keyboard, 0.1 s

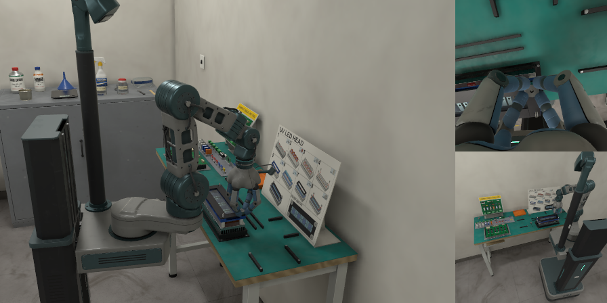R 70 693 1277, 1 100 1, -56 1 -83, 18, tips 0 -15 155, 17 0 156, 0 22 158, -19 0 157. Base. Camera 792, 1 36 93, 100 -3 0

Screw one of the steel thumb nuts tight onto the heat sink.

> e3 x16 middle 0 -1 -1
